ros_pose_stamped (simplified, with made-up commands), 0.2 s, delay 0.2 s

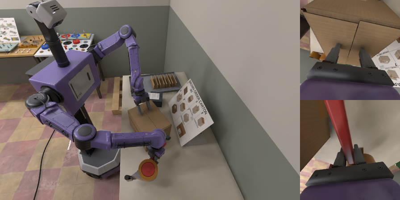R 640 -203 96, -5 -6 -100, 90 -44 -2, 26. L 505 49 192, 32 -29 -90, 69 73 0, 60. Base. Camera 709 -557 961, -18 67 -72, 96 27 1
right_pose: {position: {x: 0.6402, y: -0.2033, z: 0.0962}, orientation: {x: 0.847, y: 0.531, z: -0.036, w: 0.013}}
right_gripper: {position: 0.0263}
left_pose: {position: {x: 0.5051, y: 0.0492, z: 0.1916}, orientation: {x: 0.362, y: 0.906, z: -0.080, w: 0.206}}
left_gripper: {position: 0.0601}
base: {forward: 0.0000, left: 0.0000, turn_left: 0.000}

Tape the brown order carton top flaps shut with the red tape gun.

right_pose: {position: {x: 0.6760, y: -0.1858, z: 0.1746}, orientation: {x: 0.858, y: 0.461, z: 0.165, w: -0.154}}
right_gripper: {position: 0.0000}
left_pose: {position: {x: 0.5053, y: 0.0492, z: 0.1879}, orientation: {x: 0.363, y: 0.906, z: -0.078, w: 0.204}}
left_gripper: {position: 0.0600}
